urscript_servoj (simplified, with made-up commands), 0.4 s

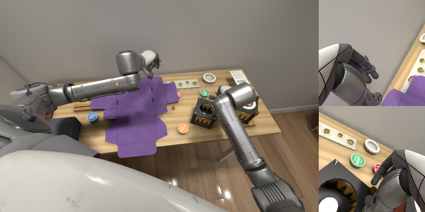R joints 25 12 -37 103 4 -84 37, 623 -65 904, 0 -1 -100, 98 17 0, 12, tips 16 30 122, 18 71 124, 7 46 78, -11 45 69. L joints 21 55 -41 121 8 -62 59, 631 286 992, 31 2 -95, -95 9 -31, 27, tips 15 -29 134, 26 -72 136, 7 -72 135, -11 -44 71. Torso joints 825. Base. Head 24 56. Camera 120 30 1511, 51 22 -83, 40 -92 0
right: servoj([0.4398, 0.2126, -0.6424, 1.8034, 0.0618, -1.4617, 0.6407])
right: rq_move(225)
right: set_thumb([0.016, 0.030, 0.122])
right: set_index([0.018, 0.071, 0.124])
right: set_middle([0.007, 0.046, 0.078])
right: set_ring([-0.011, 0.045, 0.069])
left: servoj([0.3695, 0.9561, -0.7079, 2.1128, 0.1341, -1.0836, 1.0353])
left: rq_move(189)
left: set_thumb([0.015, -0.029, 0.134])
left: set_index([0.026, -0.072, 0.136])
left: set_middle([0.007, -0.072, 0.135])
left: set_ring([-0.011, -0.044, 0.071])
set_torso([0.825])
set_base([0.000, 0.000, 0.0000])
set_head([0.4149, 0.9774])

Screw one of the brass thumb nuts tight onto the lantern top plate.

right: servoj([0.4392, 0.2186, -0.6367, 1.8093, 0.0680, -1.4642, 0.6359])
right: rq_move(226)
right: set_index([0.018, 0.070, 0.124])
right: set_middle([0.007, 0.046, 0.079])
right: set_ring([-0.011, 0.044, 0.072])
left: rq_move(187)
left: set_index([0.026, -0.072, 0.135])
left: set_middle([0.007, -0.071, 0.135])
set_base([0.000, 0.000, -0.0001])
set_head([0.4128, 0.9774])
